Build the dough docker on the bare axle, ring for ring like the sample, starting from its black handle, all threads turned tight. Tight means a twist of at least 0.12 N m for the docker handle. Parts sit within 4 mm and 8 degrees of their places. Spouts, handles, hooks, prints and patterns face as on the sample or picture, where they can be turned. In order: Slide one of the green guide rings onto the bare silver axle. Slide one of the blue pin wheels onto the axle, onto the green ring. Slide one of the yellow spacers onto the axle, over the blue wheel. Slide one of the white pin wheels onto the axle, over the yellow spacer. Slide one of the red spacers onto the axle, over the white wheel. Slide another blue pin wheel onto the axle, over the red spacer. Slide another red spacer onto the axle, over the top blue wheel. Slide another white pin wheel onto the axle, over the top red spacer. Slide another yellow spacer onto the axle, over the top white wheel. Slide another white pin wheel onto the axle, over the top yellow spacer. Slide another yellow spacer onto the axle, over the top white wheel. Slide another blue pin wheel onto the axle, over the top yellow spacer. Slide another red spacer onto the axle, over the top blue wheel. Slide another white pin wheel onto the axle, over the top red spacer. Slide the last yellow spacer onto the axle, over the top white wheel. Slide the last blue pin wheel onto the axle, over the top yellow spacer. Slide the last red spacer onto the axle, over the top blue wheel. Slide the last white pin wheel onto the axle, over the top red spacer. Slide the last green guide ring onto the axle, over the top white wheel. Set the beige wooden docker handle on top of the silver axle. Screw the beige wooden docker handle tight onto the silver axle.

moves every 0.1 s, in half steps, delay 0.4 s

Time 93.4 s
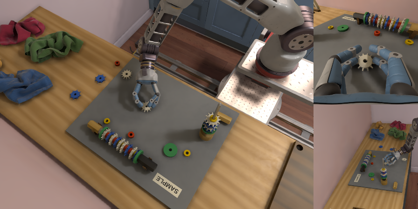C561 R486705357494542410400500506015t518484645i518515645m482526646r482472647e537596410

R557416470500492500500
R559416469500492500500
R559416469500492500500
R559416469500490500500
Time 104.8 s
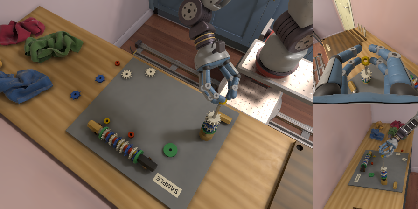C561 R547636325530542414406500467013t518485646i518514646m482518647r482480647e598548396

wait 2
R500502500
R500510502
R498520501
R498528500
R500534500
R500540500
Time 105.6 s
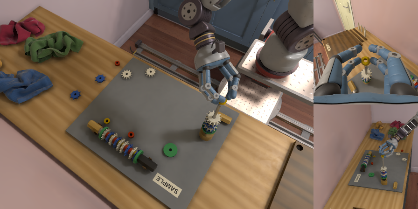C561 R547636325530542415406500467013t518485646i518514646m482518647r482480647e598548396

R498546500
R500560500
R500574500
R500568500
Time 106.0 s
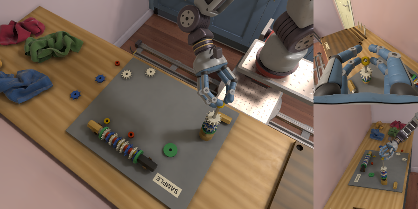C561 R547643325530542415406500467013t518485646i518514646m482518647r482480647e594549395

R500552500
R500536500t500498500i500502500m500499499r500503499
R500524500t500494501i500507501m500503500r500498500
R500512500t500491501i500510501m500506500r500496500
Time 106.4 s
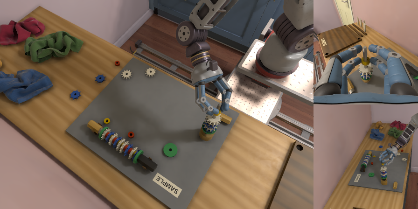C561 R547656325531542415406500466013t518485646i518514646m482518647r482480647e585553393

Rm500506500r500495500
hold
Rm500502500r500498500
hold
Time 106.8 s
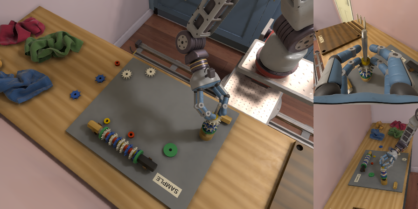C561 R547663325531542415406500466020t518481646i518518646m482520647r482479647e578557391

hold
R497498512
R491496527
R478494548500502500500
R464496563500506500500t500498500i500501500m500501500r500499500
